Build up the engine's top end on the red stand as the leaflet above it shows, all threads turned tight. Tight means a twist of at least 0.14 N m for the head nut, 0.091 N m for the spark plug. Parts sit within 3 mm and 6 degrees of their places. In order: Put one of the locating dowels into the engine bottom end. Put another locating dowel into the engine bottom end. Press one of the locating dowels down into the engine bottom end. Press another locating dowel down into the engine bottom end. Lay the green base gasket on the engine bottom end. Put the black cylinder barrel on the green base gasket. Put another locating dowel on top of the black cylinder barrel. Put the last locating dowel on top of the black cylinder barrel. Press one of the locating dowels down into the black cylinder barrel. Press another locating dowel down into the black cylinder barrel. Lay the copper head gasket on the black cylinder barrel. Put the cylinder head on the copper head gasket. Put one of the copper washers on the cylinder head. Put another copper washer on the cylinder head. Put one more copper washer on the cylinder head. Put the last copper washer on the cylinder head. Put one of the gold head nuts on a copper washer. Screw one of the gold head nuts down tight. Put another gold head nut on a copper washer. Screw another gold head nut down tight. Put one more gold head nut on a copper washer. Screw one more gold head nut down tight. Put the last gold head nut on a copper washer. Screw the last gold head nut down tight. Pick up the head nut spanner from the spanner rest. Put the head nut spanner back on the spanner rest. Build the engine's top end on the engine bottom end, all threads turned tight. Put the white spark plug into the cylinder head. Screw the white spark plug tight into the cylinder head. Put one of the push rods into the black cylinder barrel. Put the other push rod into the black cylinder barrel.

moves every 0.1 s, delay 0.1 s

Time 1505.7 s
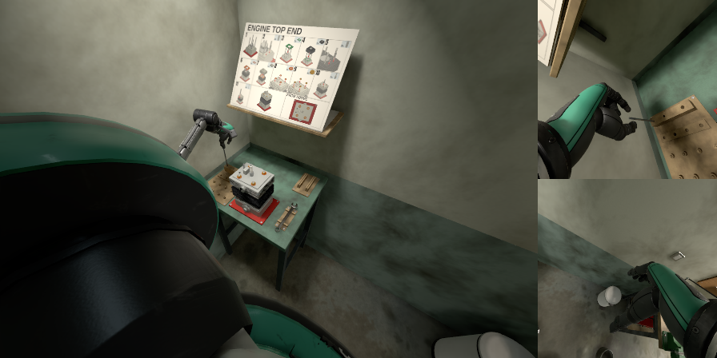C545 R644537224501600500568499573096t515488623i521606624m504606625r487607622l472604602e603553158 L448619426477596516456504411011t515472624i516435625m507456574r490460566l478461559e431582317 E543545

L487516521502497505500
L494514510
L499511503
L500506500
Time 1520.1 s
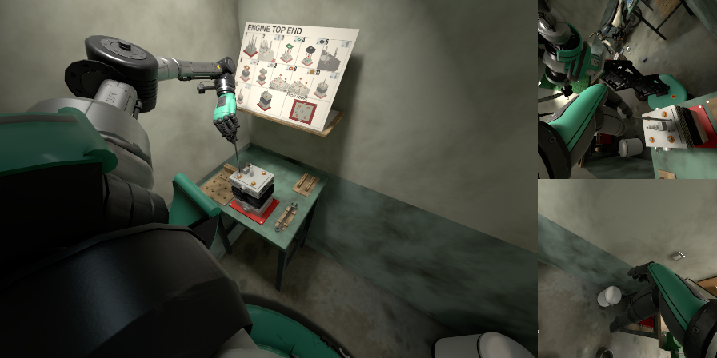C545 R644536224501600500568499573096t515488623i521606624m504606625r487607622l472604602e603553158 L469585382533593485525507597000t515461624i516446625m507455563r490457556l478458551e436524337 E543545

L500503500e498506500
L499504500
L500505500
L500504500
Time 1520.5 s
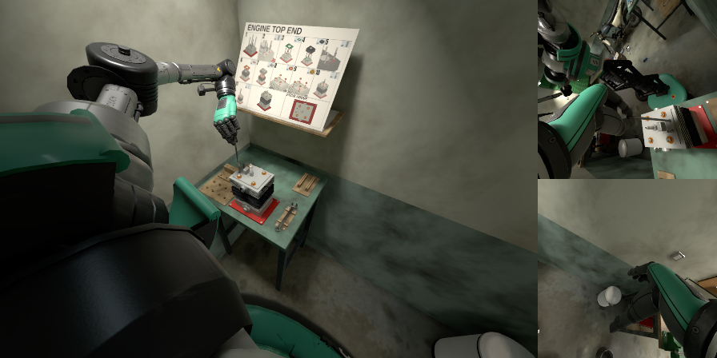C545 R644536224501600500568499573096t515488623i521606624m504606625r487607622l472604602e603553158 L469587382533593485525507597000t514461624i516446625m507455563r490457556l478458551e435526337 E543545

L500503500t502492497i501508497
Lt502495499i501505499
Lt502496499i501504499m500500502r500501502l501501501
L500500500m500500503l501501502
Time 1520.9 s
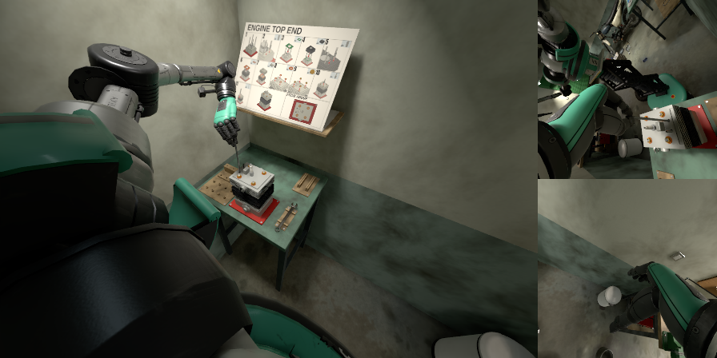C545 R644536224501600500568499573096t515488623i521606624m504606625r487607622l472604602e603553158 L469588382533593485525507597000t515460624i517448625m507455563r490457556l478458551e436527338 E543545

Lt500497499i500504499r500501502
Lt500495498i500505498
Lt501494498i501506498m500500499
Lt501493498i501507498r500499499l500499499
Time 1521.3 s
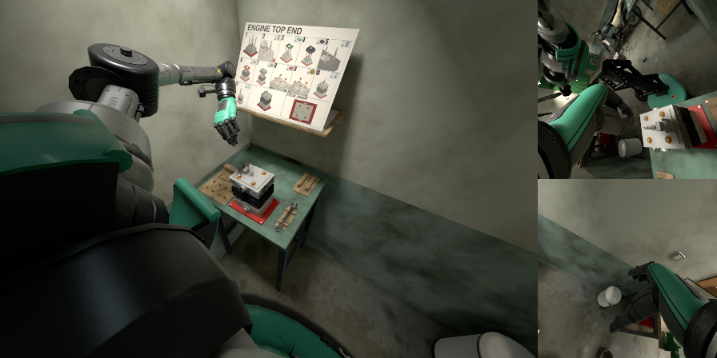C545 R644536224501600500568499573096t515488623i521606624m504606625r487607622l472604602e603553158 L469588382533593485525506597000t515460623i517448625m507455566r490458558l478459553e436527338 E543545

Lt501492497i501508497m500500498r500499498
Lt501491497i502509496l500499499
L500500500t500498499i500502499m500500498l500500499
L500502500499500500500i500501500m500500501r500500501l501501500
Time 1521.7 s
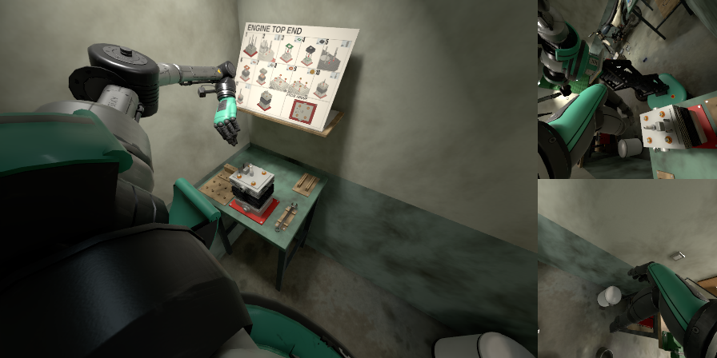C545 R644536224501600500568499573096t515488623i521606624m504606625r487607622l472604602e603553158 L469588382533593485525506597000t515459623i517449625m507455564r490457556l478458552e436527338 E543545

L500505501m500501503r500501502l501501502
L499511502498500500500r500501503
L499517503m500500503l500501502e507514504
L499522502499500499500e506516504
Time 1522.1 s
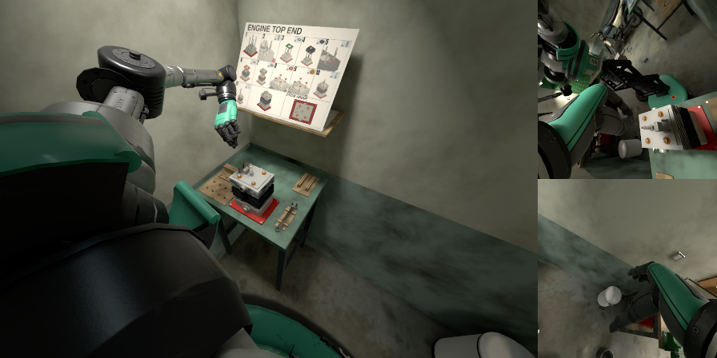C545 R644536224501600500568499573096t515488623i521606624m504606625r487607622l472604602e603553158 L468591383533593483525509596000t515460623i517448625m507456566r490458559l479459553e438528338 E543545

L499526500r500500501e505512502
L500528500500500500500t501497500i501503499
L500529500l501500501
L500529500
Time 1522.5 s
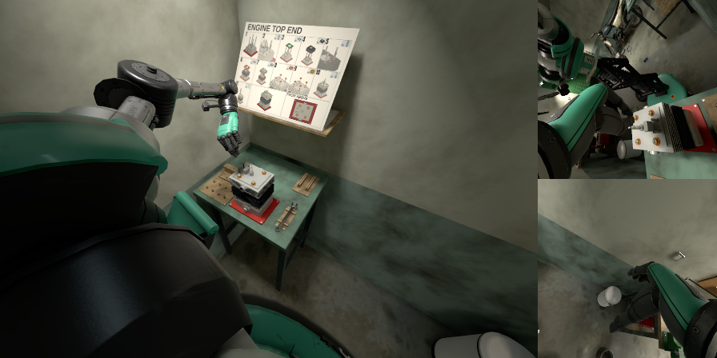C545 R644536224501600500568499573096t515488623i521606624m504606625r487607622l472604602e603553158 L468602383533593482525509596000t515460624i517448625m507456568r490458560l478460554e441533340 E543545

L500528500i500503499
L500525500
L500521500
L500512500
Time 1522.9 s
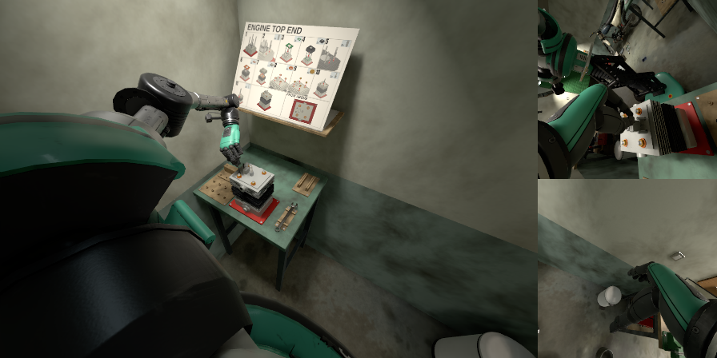C545 R644536224501600500568499573096t515488623i521606624m504606625r487607622l472604602e603553158 L468613383533593482525509596000t515460624i517448625m507456568r490458560l479460555e445539341 E543545

hold
hold
L500498500
L500496500t500498499i500502499m500501501r500501501
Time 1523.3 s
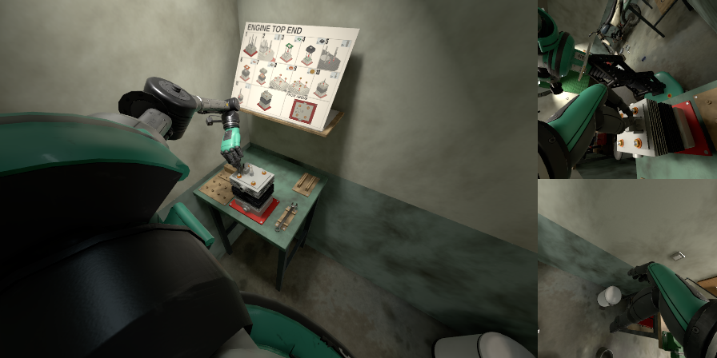C545 R644536224501600500568499573096t515488623i521606624m504606625r487607622l472604602e603553158 L468615383533593483525509596000t515460624i517448625m507456568r490458560l479460555e446541341 E543545

L500491500t500501500i500498500m499501504r500501503l500500502
L499487500t500502500i499496500m499500506r500502504l500501504
L499481499t500508500i499491500l500501504
L499477498500499500500t500513500i499486500r500500502l500500502
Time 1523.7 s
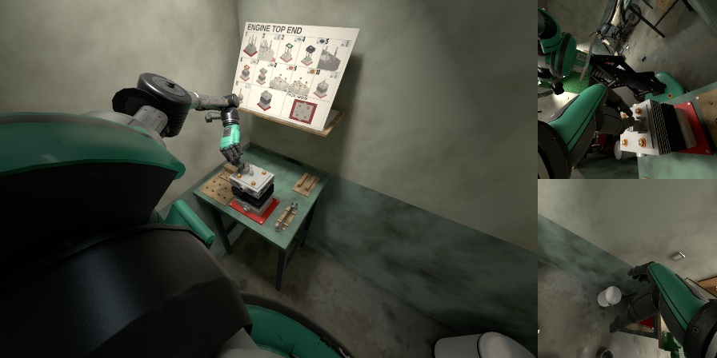C545 R644536224501600500568499573096t515488623i521606624m504606625r487607622l472604602e603553158 L468611383533593483525509596000t515461624i516445625m506456573r491460564l479461558e445539340 E543545

L496477494500495500500t500517500i499483500m500500501r500500502l500500501
L492482490500490500500t500513500i499487500
L488488486499486500500t500508500
L486492483499483500500
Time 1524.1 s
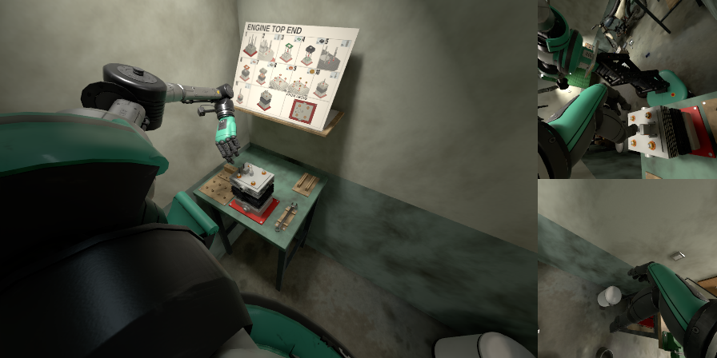C545 R644536224501600500568499573096t515488623i521606624m504606625r487607622l472604602e603553158 L466603380535593486516509598022t515479624i515427625m506456574r491460566l479461559e435534338 E543545

L485495481499482500500
L485495481500481499500
L486495481500481499500
L486495481500481500500
